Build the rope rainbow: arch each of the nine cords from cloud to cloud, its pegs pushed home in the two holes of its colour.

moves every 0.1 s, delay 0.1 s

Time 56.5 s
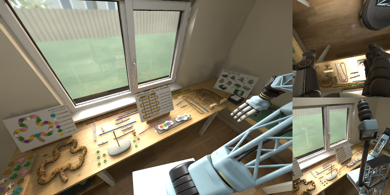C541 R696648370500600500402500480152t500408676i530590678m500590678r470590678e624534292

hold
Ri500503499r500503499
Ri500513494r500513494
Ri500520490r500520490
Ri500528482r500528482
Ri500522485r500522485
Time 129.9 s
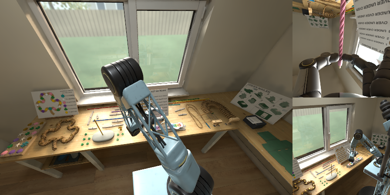C541 R537661391578501562438504578006t500482659i530625657m500511661r470625657e486546329

R504499501497500503500t500508495i500497503m500488493r500497503
R508499502495501507500t500514491i500493506m500478486r500493506
R515500504491501513500t500519488i500493506m500472480r500493506e533470486
R520501506487502517500i500492506m500474481r500492506e547461479
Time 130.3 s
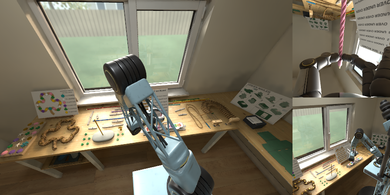C541 R539661391578507562438504578003t500483659i530622659m500510661r470622659e490542328

R523501506485504521500i500492506m500475482r500492506e557459477
R524503506485506523500i500492506r500492506
R524504506485507524500i500492505r500492505
R524505506485508524500t500517489i500492505r500492505
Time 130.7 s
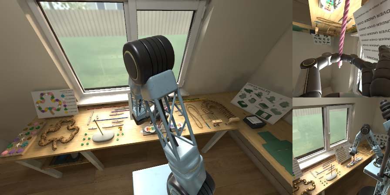C541 R548663394575540553441503581000t500485658i530613666m500508660r470613666e511527319

R522506507486510525500i500492505r500492505
R520508506487510524500i500492505r500492505
R518508506489510522500i500492504r500492505
R517508505491510521500r500494503
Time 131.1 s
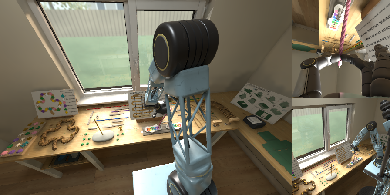C541 R557666396562572532452503587000t500485658i530604672m500508660r470604672e530519314

R515509504492510520500
R514510503493510519500i500496502m500474482e523501507
R513511502493511519500r500498501e518503509
R512511502494511519500i500497501r500497501e517504512
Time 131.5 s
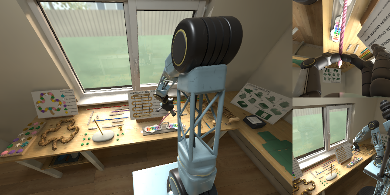C541 R563671397542590514464502593000t500485658i530597675m500508660r470597675e541518316

R512511502495510519500t500517489e519504514
R511513502495510520500e522506515
R510514501496511521500e524508516
R509515500497512521500m500474481e525509518
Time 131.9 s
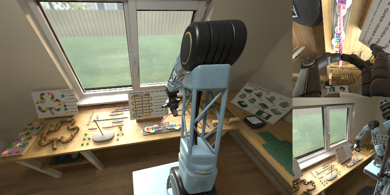C541 R568676399514599502480501598000t500485659i530594676m500508661r470594676e550521323

R509515500497512522500e526510519
R508516499498512523500e528512521
R507517499499512524500e530514522
R505518498500512525500e531517524
